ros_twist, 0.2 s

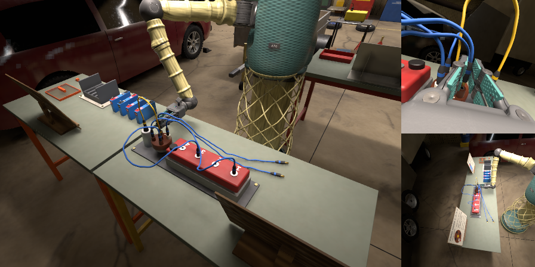R 737 -422 168, 97 -23 1, -23 -97 0, 14. Camera 1478 140 815, -71 -33 -63, -40 92 -4

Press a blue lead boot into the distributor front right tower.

twist: {linear: {x: 0.001, y: 0.003, z: -0.022}, angular: {x: 0.00, y: 0.00, z: 0.00}}
gripper: {position: 0.000}
